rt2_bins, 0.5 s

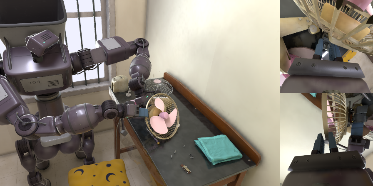R 607 427 965, 8 95 -30, -73 -15 -66, 16. L 499 511 874, 51 27 -82, 59 -80 10, 22. Camera 1351 63 1591, -77 35 -53, 39 92 4

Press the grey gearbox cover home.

0 128 128 128 128 128 128 219 124 126 133 128 128 128 195
